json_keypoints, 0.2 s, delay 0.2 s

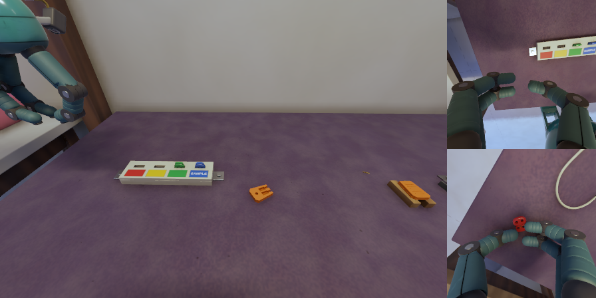R 263 -680 1, 2 5 -100, 75 66 5, 7, tips 0 -14 130, 12 13 132, -12 8 129. L 415 240 131, -1 0 -100, -18 -98 0, 18, tips 0 18 130, 12 -17 131, -12 -17 130. Base. Head 0 36. Camera 195 0 242, 81 0 -59, 0 -100 0
{"right": {"points": [261.1, -685.6, 120.9, 253.1, -688.5, 0.4, 273.0, -670.8, 1.7], "thumb": [0.0, -13.6, 130.0], "index": [11.5, 12.6, 131.9], "middle": [-11.5, 8.0, 129.5]}, "left": {"points": [416.5, 239.9, 251.5, 412.1, 221.0, 131.5, 418.7, 258.4, 131.4], "thumb": [0.0, 18.5, 129.6], "index": [11.5, -16.8, 130.7], "middle": [-11.5, -16.5, 130.4]}, "base": [0.0, 0.0, 0.000], "head": [0.001, 0.629]}

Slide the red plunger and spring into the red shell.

{"right": {"points": [258.6, -682.0, 120.7, 253.1, -683.0, 0.4, 267.0, -668.7, 1.3], "thumb": [0.0, -10.2, 128.2], "index": [11.5, 7.3, 129.4], "middle": [-11.5, 7.9, 129.5]}, "left": {"points": [416.6, 240.1, 251.6, 412.1, 220.9, 131.7, 418.9, 258.9, 131.5], "thumb": [0.0, 19.1, 129.5], "index": [11.5, -16.9, 130.6], "middle": [-11.5, -16.1, 130.3]}, "base": [-0.1, 0.1, 0.000], "head": [0.000, 0.626]}
